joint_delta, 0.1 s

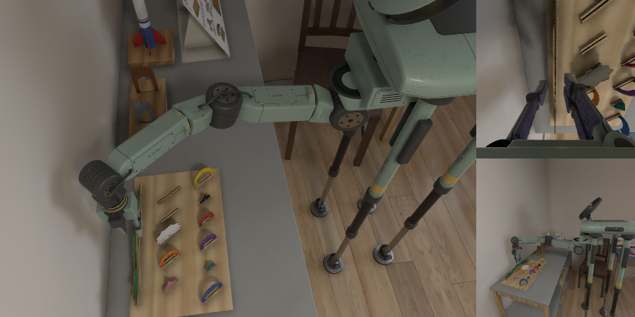R joints 3 102 -91 46 -80 97 134, 858 246 105, -1 2 -100, -100 0 1, 30. Torso joints 603. Base. Camera 596 688 1065, -4 -55 -84, -99 11 -2

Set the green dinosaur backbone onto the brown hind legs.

R509486494521495483509500 B500500500
